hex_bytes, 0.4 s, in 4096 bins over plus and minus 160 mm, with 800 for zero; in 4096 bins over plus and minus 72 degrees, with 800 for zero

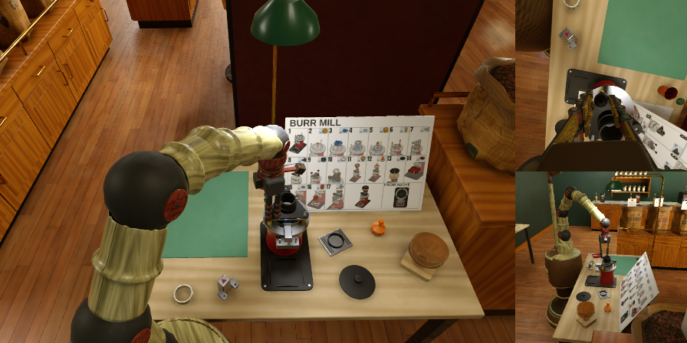R 27 847 604, 0 100 -1, -24 1 97, 33. Base. Camera 1084, -1 75 67, 100 1 0

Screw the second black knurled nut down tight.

806804804808804564DBA800800800
